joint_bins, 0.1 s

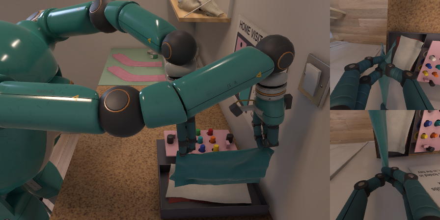R joints 100 39 -38 40 63 -98 -73, 701 -238 1022, 20 8 -98, 0 100 8, 0, tips 0 4 142, 12 0 142, -12 5 147. L joints 136 -2 -109 36 -42 71 147, 510 -237 1012, 11 -18 -98, 2 98 -18, 0, tips 0 -4 141, 12 -13 144, -12 6 143. Torso joints 444. Base. Camera 420 -717 1411, 6 85 -52, 100 -6 3

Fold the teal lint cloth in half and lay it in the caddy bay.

126 128 128 129 128 129 128 0 128 128 128 128 128 128 128 128 128 126 125 128 124 128 128 127 0 128 128 128 128 128 128 128 128 128 128 128 128 128
